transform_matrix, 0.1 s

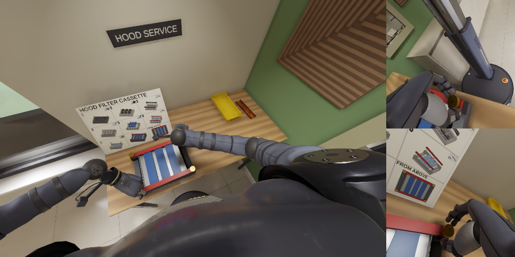R 477 -55 85, 0 -1 -100, 97 -25 0, 33, tips 15 22 124, 23 70 125, 6 70 125, -10 41 60, -22 40 54. L 259 204 85, 0 0 -100, 64 77 0, 31, tips 17 -23 125, 24 -69 125, 6 -70 125, -10 -42 58, -22 -40 53. Base. Head -18 58. Camera 116 -20 746, 50 -16 -85, -31 -95 0
right matrix: 0.252 0.968 0.003 0.477 0.968 -0.252 -0.006 -0.055 -0.005 0.005 -1.000 0.085; gripper: 0.033; thumb: 0.015 0.022 0.124; index: 0.023 0.070 0.125; middle: 0.006 0.070 0.125; ring: -0.010 0.041 0.060; little: -0.022 0.040 0.054
left matrix: -0.768 0.641 0.001 0.259 0.641 0.768 0.001 0.204 0.000 0.001 -1.000 0.085; gripper: 0.031; thumb: 0.017 -0.023 0.125; index: 0.024 -0.069 0.125; middle: 0.006 -0.070 0.125; ring: -0.010 -0.042 0.058; little: -0.022 -0.040 0.053
base: 0.000 0.000 0.000
head: -0.315 1.013

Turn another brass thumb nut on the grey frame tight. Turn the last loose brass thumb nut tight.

right matrix: -0.042 0.999 -0.002 0.476 0.999 0.042 0.005 -0.057 0.006 -0.002 -1.000 0.085; gripper: 0.022; thumb: 0.015 0.028 0.124; index: 0.023 0.066 0.125; middle: 0.006 0.065 0.126; ring: -0.010 0.040 0.065; little: -0.021 0.039 0.059
left matrix: -0.768 0.641 0.001 0.258 0.641 0.768 0.001 0.203 0.000 0.001 -1.000 0.085; gripper: 0.032; thumb: 0.016 -0.022 0.125; ring: -0.010 -0.041 0.061; little: -0.021 -0.040 0.056
head: -0.318 1.011
